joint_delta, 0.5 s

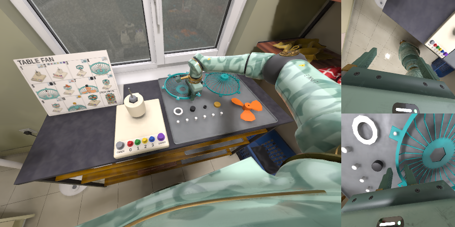R joints 89 41 -102 75 -117 83 -79, 561 -290 57, 0 0 -100, 100 1 0, 32. L joints 31 126 -8 121 162 -106 70, 305 417 386, 0 -1 -100, 28 -96 0, 110. Torso joints 312. Base. Head -18 55. Camera 145 -23 557, 55 -18 -82, -32 -95 0

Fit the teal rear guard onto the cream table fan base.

R493497501495499493501500 B500500500
